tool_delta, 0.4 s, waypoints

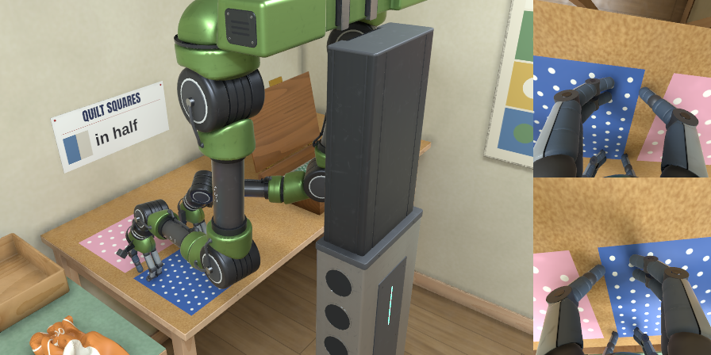R -259 948 1339, 0 100 -1, 76 0 -65, 36, tips 0 -33 146, 12 19 147, -12 22 147. L -382 948 1198, 0 100 0, -79 0 62, 36, tips 0 33 146, 12 -19 146, -12 -22 147. Base. Camera 965, -2 48 88, 100 4 0

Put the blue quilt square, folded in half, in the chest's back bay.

R501510507498500500482t500500499i500492500m500492500 L500490505502500500483t500500499i500507500m500506500 B500500500
